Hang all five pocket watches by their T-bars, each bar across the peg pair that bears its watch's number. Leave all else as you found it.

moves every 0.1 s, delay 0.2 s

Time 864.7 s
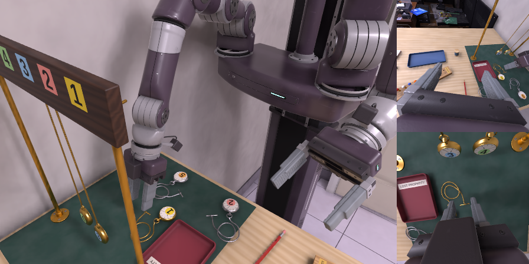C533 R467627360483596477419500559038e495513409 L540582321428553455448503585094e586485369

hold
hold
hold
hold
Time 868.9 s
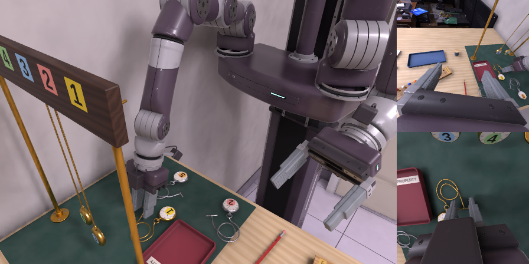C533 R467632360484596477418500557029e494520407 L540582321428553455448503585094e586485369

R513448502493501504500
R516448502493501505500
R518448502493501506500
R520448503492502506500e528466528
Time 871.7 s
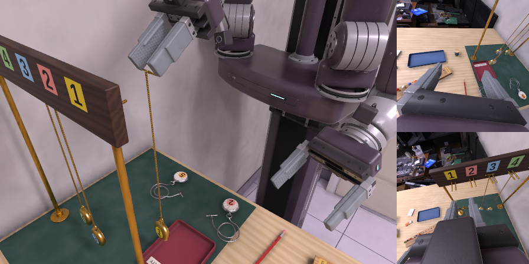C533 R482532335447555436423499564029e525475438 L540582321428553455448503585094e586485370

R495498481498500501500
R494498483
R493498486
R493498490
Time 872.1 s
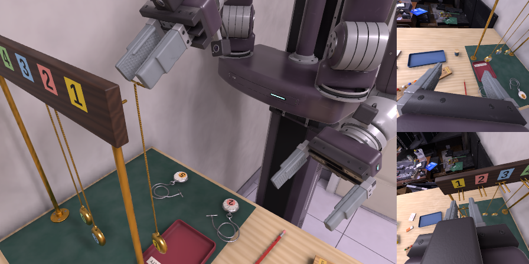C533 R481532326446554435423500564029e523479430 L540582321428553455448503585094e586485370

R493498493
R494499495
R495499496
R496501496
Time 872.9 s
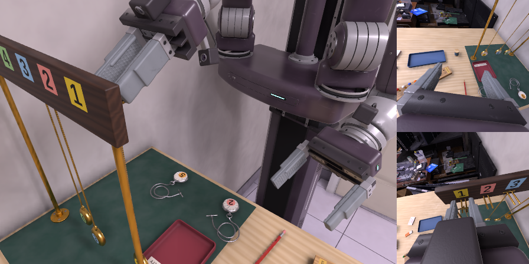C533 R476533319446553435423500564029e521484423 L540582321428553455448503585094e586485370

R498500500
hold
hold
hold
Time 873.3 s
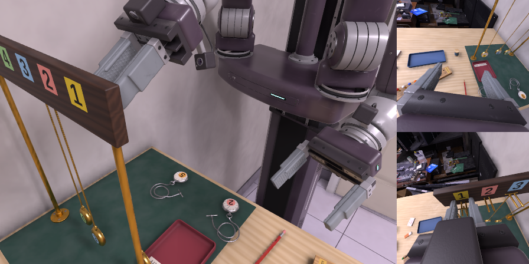C533 R475533317446553434423500564029e520486421 L540582321428553455448503585094e586485370

hold
hold
hold
hold
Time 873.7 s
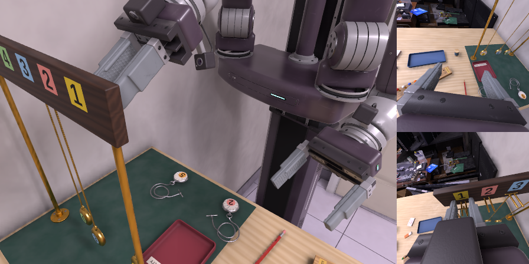C533 R475533317446553434423500564029e520486421 L540582321428553455448503585094e586485370

hold
hold
hold
hold
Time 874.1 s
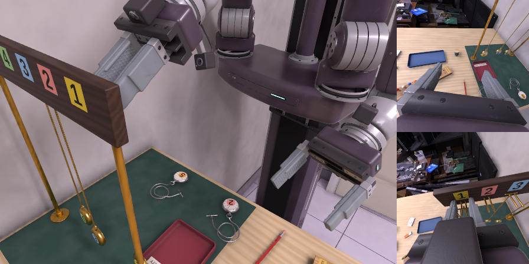C533 R475533317446553434423500564029e520486421 L540582321428553455448503585094e586485370

hold
R500499501500500500509
hold
hold
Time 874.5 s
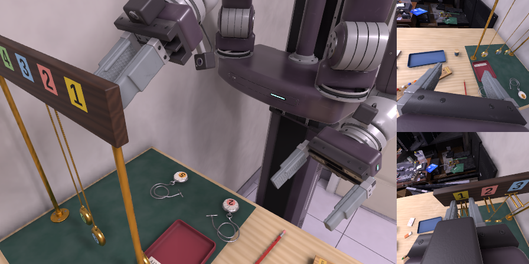C533 R475533317446553434423500564029e520486421 L540582321428553455448503585094e586485370

hold
hold
hold
hold
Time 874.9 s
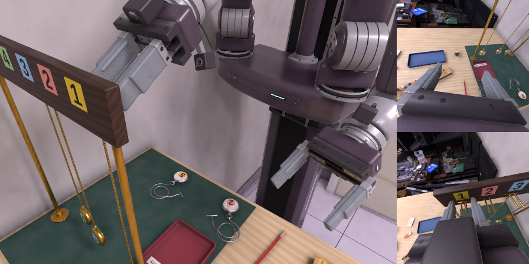C533 R475533317446553434423500564038e520486421 L540582321428553455448503585094e586485370

hold
hold
hold
hold
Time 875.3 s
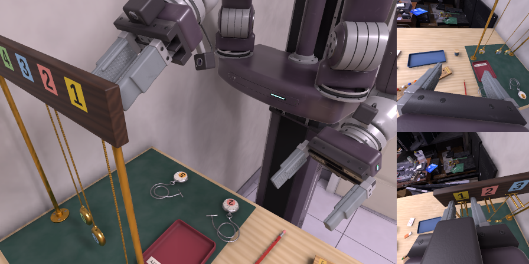C533 R475533317446553434423500564038e520486421 L540582321428553455448503585094e586485370

hold
hold
hold
hold
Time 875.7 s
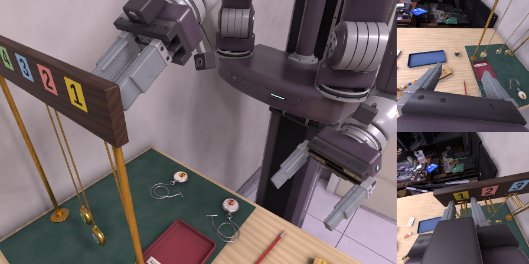C533 R475533317446553434423500564038e520486421 L540582321428553455448503585094e586485370

hold
hold
hold
hold
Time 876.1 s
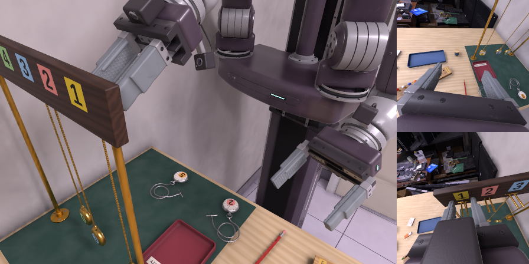C533 R475533317446553434423500564038e520486421 L540582321428553455448503585094e586485370

hold
hold
hold
hold
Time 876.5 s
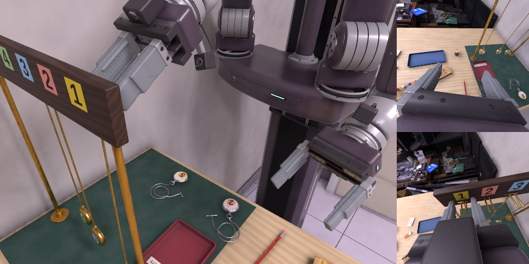C533 R475533317446553434423500564038e520486421 L540582321428553455448503585094e586485370

hold
hold
hold
hold
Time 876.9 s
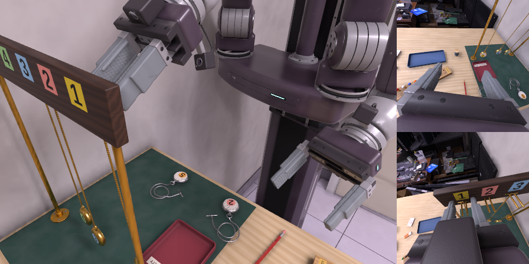C533 R475533317446553434423500564038e520486421 L540582321428553455448503585094e586485370

hold
hold
hold
hold
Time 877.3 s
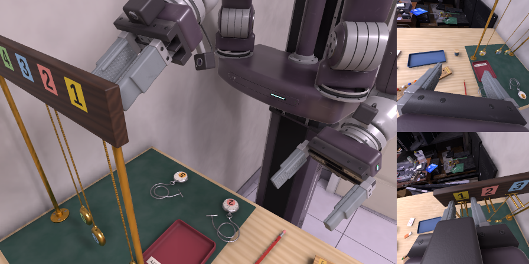C533 R475533317446553434423500564038e520486421 L540582321428553455448503585094e586485370

hold
hold
hold
hold
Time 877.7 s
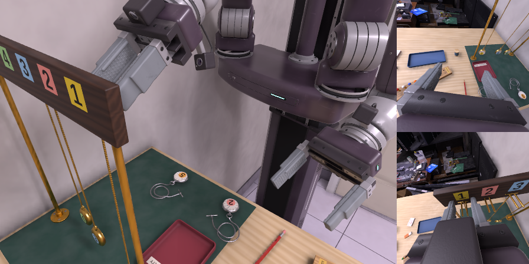C533 R475533317446553434423500564038e520486421 L540582321428553455448503585094e586485370

hold
hold
hold
hold
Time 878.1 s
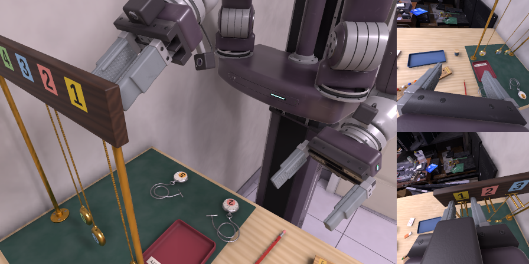C533 R475533317446553434423500564038e520486421 L540582321428553455448503585094e586485370

R504500506
R508501512
R515506520501499500500
R520513526502498499500e508486516
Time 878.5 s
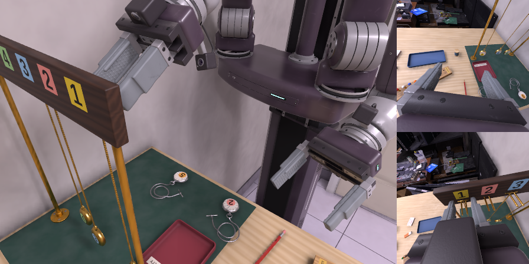C533 R476534318446553434423500563038e520486421 L540582321428553455448503585094e586485370

R523525528505495498500
R523536527508492498500
R521546524511490497500
R519549522512489496500
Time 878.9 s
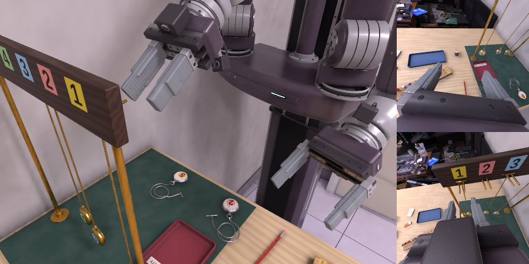C533 R484541328450557434419498559038e523481428 L540581321428553455448503585094e586485369

R517552520513488495500
R516552518514487495500
R515552517514487496500
R514552517513487496500
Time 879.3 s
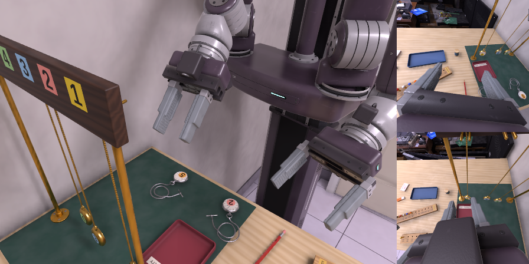C533 R492562336464570438411494545038e523482429 L540582321428553455448503585094e586485369

R514552517513487495500
R513550516512487496500
R511540514510490497500
R508528511507493497500
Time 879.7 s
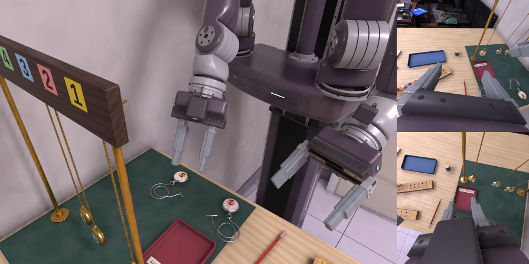C533 R498583342480583448404493526038e520485421 L540582321428553455448503585094e586485369

R507522509506494498500
R506521509506494498500
R507524510507494497500e496513490 Le500500499
R508532511509492496500e495520489
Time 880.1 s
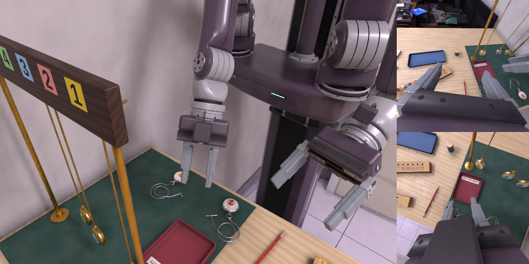C533 R501596346487588455401493515038e518489414 L540582321428553455448503585094e586485370

R514543516511489495500
R517546516511487495500
R515549517509489496500
R512540514506493498500
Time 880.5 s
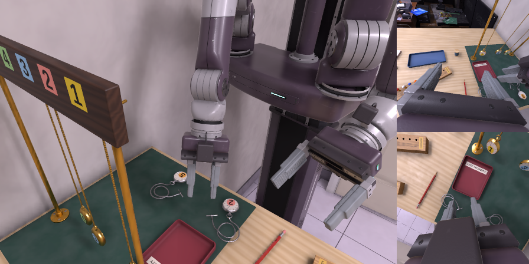C533 R505611351496594465400497503038e516497409 L540581321428553455448503585094e586485370

R509532511503496499500
R506521508
R504513506
R502505504500500500500
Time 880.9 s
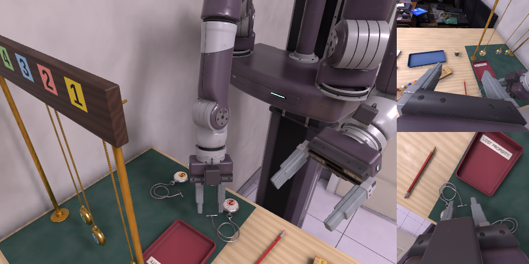C533 R509626355501596473400499494038e515509403 L540582321428553455448503585094e586485369

hold
R500499501
hold
hold
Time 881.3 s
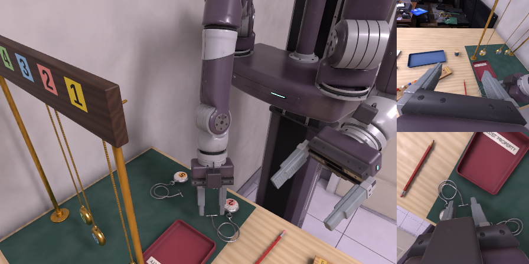C533 R510629357501596473400499494038e515511403 L540582321428553455448503585094e586485369

hold
R501503502
R502508502500499500500
R502511501
R502511501
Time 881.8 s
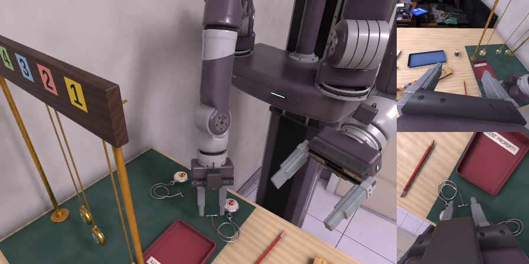C533 R510630357501596473400499494038e515512403 L540582321428553455448503585094e586485369

R501509501
R501507501
R500504502
R500502501
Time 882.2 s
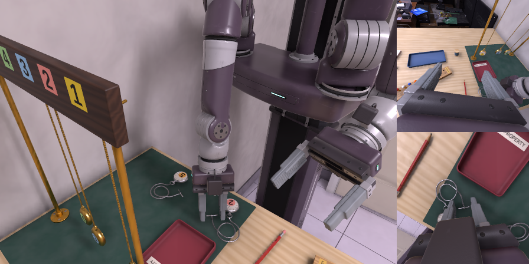C533 R511635356501596473400500493038e515516402 L540582321428553455448503585094e586485369

R500501501
R500501501499499500489
hold
R499501501500500500500
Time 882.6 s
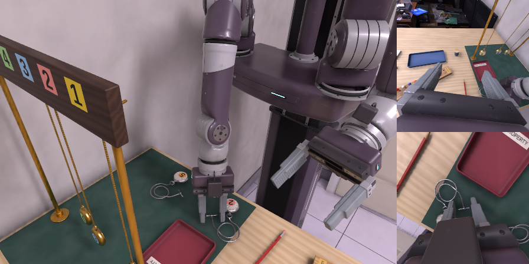C533 R511636357502596473400500493038e515518402 L540581321428553455448503585094e586485369

hold
hold
hold
R500495501
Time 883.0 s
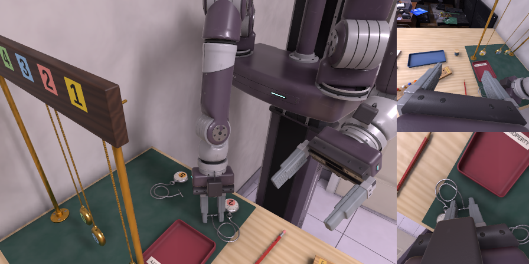C533 R511636357502596473400500492029e515518402 L540582321428553455448503585094e586485369

R500487502
R501473502498502500500
R503461504496504500500
R506452507494507500500
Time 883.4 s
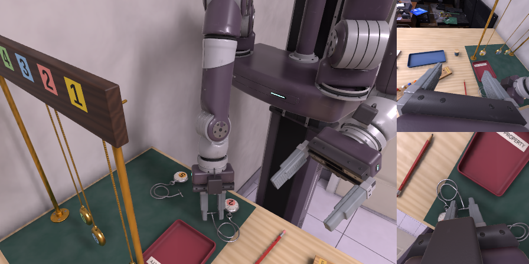C533 R511632357502596473400500492029e515516402 L540582321428553455448503585094e586485369

R509448510492509500500
R511447512491511500500
R512448514490512500500
R513449515490512501500
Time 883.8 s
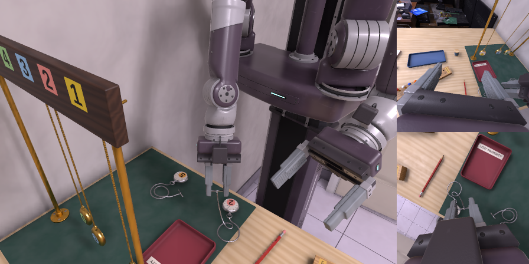C533 R513615358499594465400499501029e519501413 L540582321428553455448503585094e586485369

R513450515491512501500
R513449514492512501500e516467537
R512449513492512501500e515468536 Le500500501
R511448512492512502500
